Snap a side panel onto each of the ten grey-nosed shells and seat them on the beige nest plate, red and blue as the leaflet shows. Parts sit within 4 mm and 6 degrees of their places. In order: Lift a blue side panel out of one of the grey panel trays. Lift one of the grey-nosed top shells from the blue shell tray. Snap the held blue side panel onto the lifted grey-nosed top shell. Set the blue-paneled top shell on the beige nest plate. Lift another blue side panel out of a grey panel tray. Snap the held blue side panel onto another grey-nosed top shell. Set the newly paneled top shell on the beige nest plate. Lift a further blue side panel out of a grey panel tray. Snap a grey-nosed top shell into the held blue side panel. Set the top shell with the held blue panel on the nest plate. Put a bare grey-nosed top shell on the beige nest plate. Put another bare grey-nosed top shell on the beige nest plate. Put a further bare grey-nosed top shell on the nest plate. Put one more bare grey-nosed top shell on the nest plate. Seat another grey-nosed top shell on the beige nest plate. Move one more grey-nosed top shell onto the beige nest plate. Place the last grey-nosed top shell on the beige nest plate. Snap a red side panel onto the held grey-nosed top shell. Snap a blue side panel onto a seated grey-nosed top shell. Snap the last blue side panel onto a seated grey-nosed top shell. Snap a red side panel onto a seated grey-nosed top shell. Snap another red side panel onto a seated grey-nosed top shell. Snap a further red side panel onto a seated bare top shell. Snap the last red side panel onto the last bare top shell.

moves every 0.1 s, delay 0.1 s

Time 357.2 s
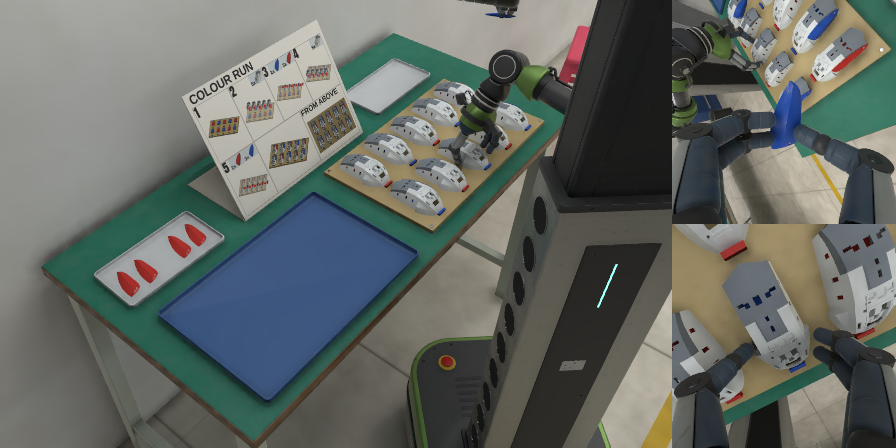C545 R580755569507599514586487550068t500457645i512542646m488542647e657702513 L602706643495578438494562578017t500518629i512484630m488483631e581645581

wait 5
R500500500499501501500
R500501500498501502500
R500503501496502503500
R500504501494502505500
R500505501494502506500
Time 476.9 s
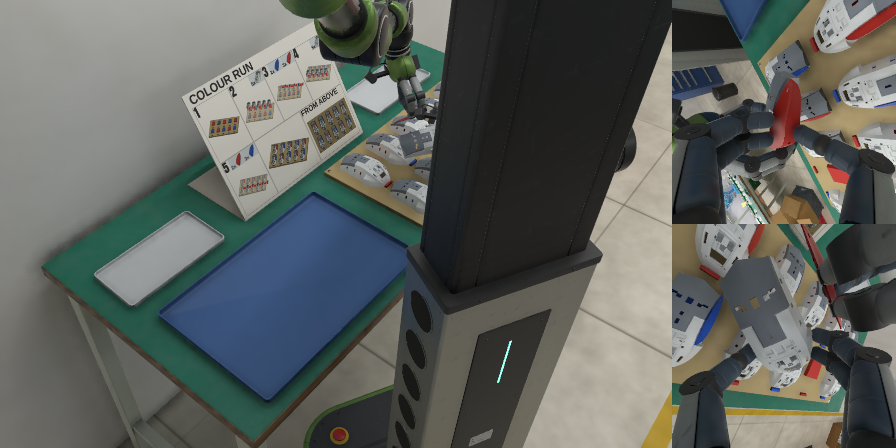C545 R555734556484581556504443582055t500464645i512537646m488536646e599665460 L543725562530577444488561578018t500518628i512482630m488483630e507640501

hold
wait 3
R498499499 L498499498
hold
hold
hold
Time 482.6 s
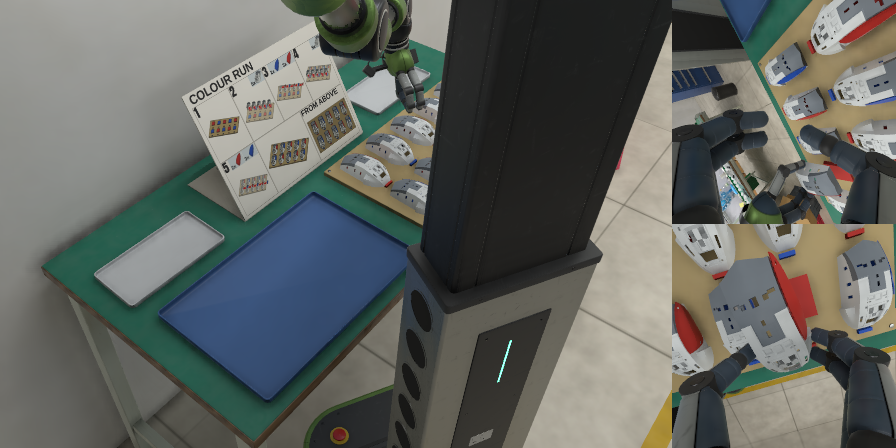C545 R593743583496599513579496561055t500464645i512536647m488535646e595665504 L542723564529578444486561578031t500525630i512477630m488477631e507638503

R512507522489511497500
R508503513493507498500
hold
hold
R500499500
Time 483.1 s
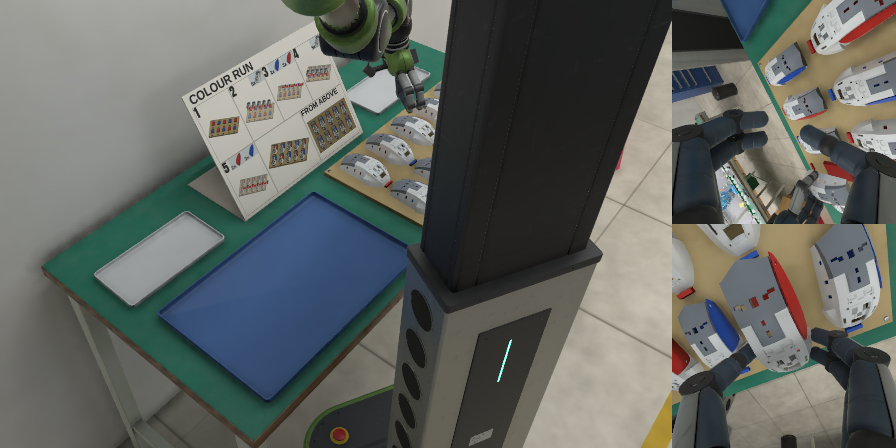C545 R596745589499600502585499553055t500464645i512536647m488535646e597661516 L542723564529578444486561578031t500525630i512477630m488477631e507638503

hold
hold
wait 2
R499501499
R499505498
R499511499
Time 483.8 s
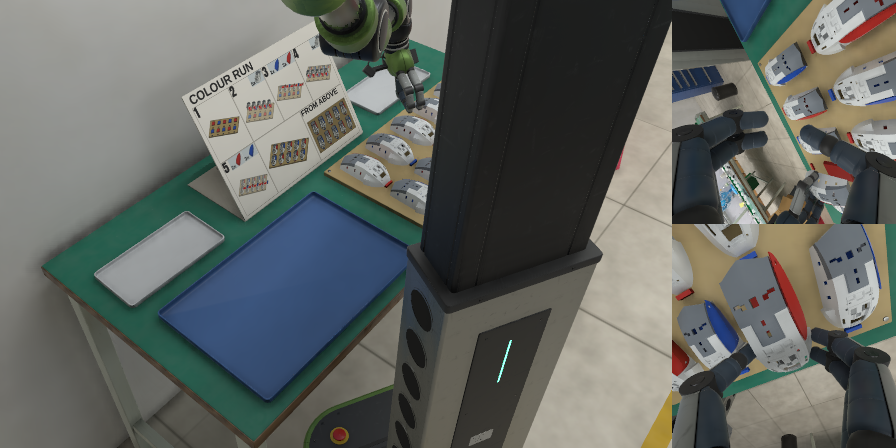C545 R596745589499600503585499553055t500464645i512536647m488535646e597660516 L542723564529578444487561578031t500525630i512477630m488477631e507638503

R499517499501501499500
R499521499
R499522499
R499519499
R499515499
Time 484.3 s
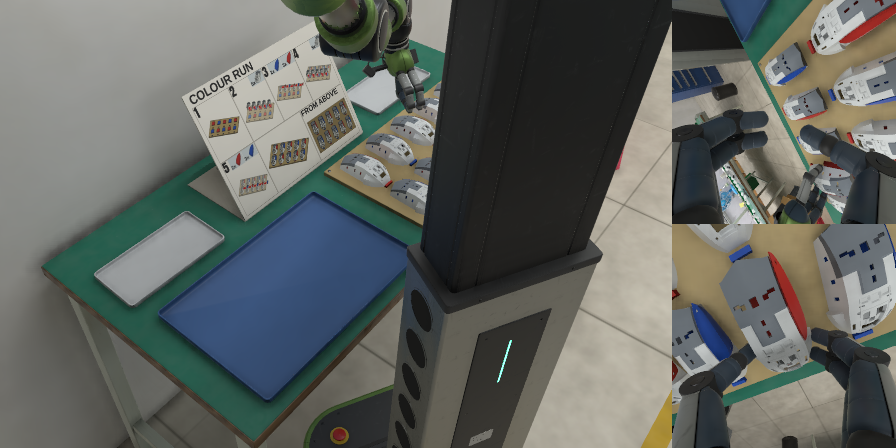C545 R596753589500600503585498552055t500464645i512536647m488535646e598659520 L542723564529578444486561578031t500525630i512477630m488477631e507638503

R499510499
R499506498
R499503499
hold
hold
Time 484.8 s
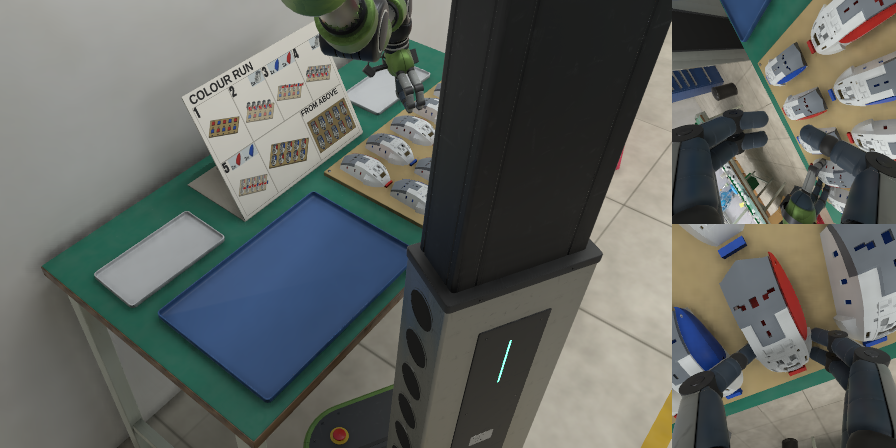C545 R596757589500600503585498552055t500464645i512536647m488535646e598658522 L542723564529578444487561578031t500525630i512477630m488477631e507638503

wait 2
Rt500508499i500493499m500494499
Rt500501500i500500501m500500501
Rt500498500i500502500m500502500
Rt500497500i500503500m500503500
Rt500496500i500504500m500504500
Rt500496500i500504500m500505500
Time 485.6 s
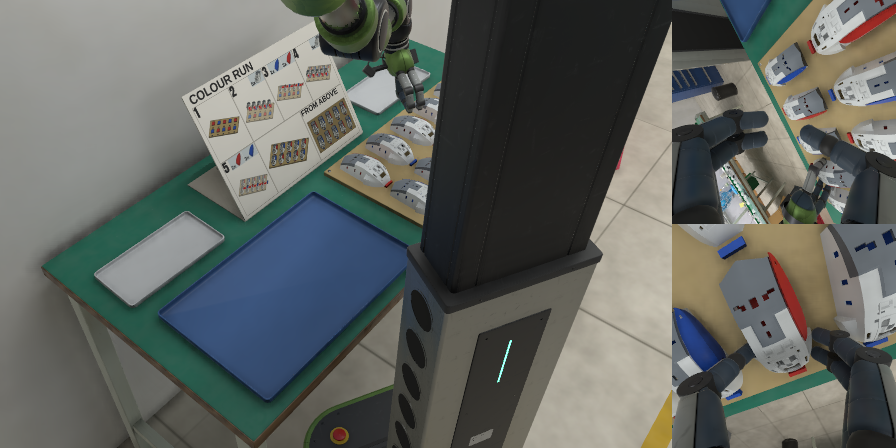C545 R596757589500600503585498552061t500460645i512539647m488538647e598657522 L542723564529578444487561578031t500525630i512477630m488477631e507638503

Rt500496500
Rt500498501
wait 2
R500495498
R500489498
R499478497
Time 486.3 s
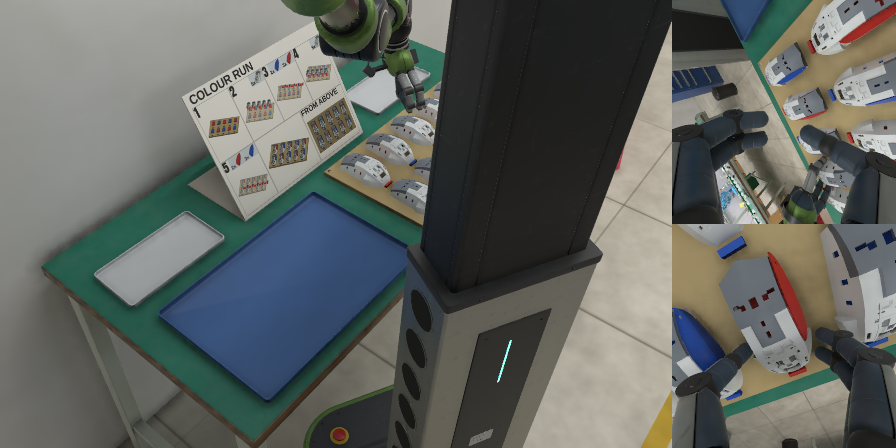C545 R596756589500600503585498552068t500457646i512542647m488542647e598658521 L542723564529578444486561578031t500525630i512477630m488477631e507638503

R498464496501501500500
R494451488502502500500
R490442477504504501500
R484440465505505501500
R480442456507507502500
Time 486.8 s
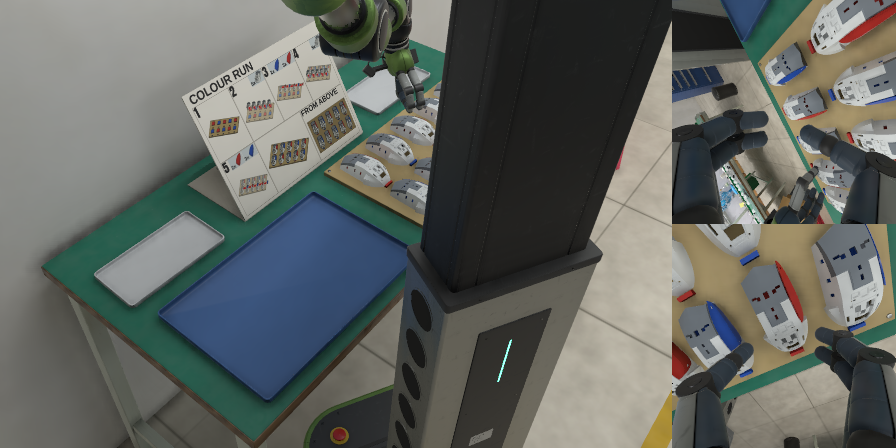C545 R594741586500600506587497550068t500457646i512542647m488542647e595664505 L542723564529577444487561578031t500525630i512477630m488477631e507638503

R480451455507507502500
R483463462506506502500
R488475474504504501500
hold
hold
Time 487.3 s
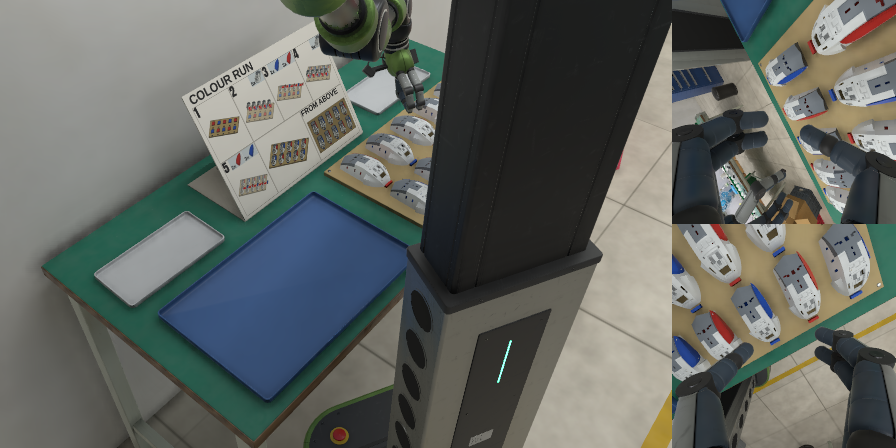C545 R588725572499599514590495543068t500457646i512542647m488542647e591668486 L541723564529578444487561578031t500525630i512477630m488477631e507638503

R499498497
hold
hold
hold
hold
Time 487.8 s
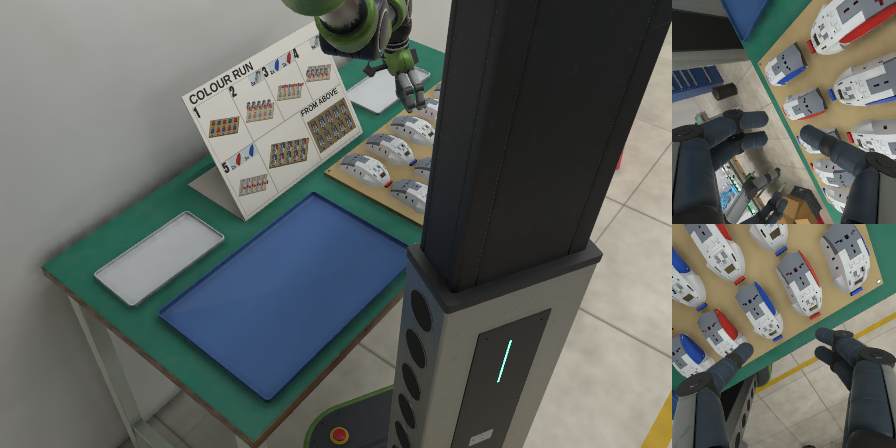C545 R588724571499599514590495542068t500457646i512542647m488542647e591668485 L542723564529578444487561578031t500525630i512477630m488477631e507638503

hold
hold
hold
hold
hold
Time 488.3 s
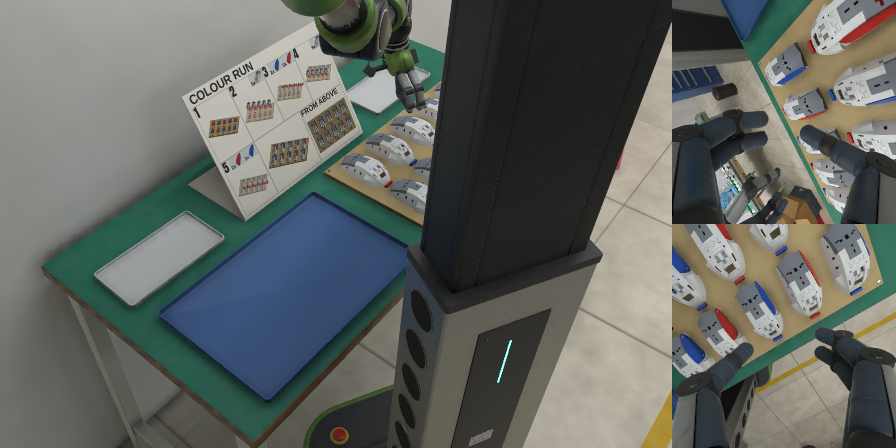C545 R588724571499599514590495542068t500457646i512542647m488542647e591668485 L542723564529578444486561578031t500525630i512477630m488477631e507638503

hold
hold
hold
hold
hold
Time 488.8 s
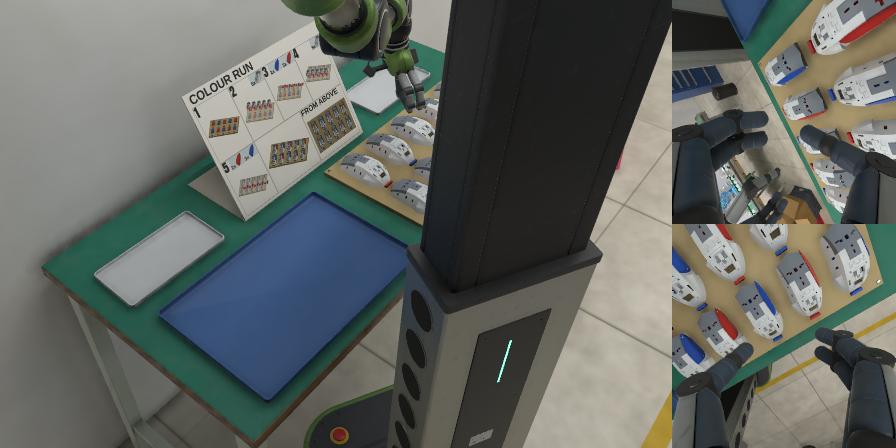C545 R588724571499599514590495542068t500457646i512542647m488542647e591668485 L542723564529578444487561578031t500525630i512477630m488477631e507638503

done
